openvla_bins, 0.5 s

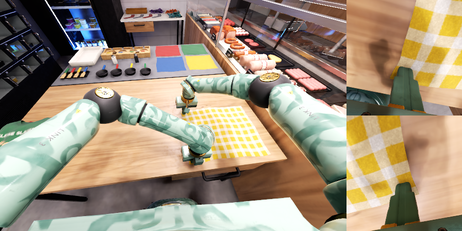R 65 -20 702, -6 55 83, -99 7 -11, 0. L 89 203 526, 1 63 78, 99 -11 8, 0. Base. Head -4 52. Camera 1352, 0 -62 -78

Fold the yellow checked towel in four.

97 131 125 134 120 134 0 96 131 126 128 128 128 0 128 128 128 128 128
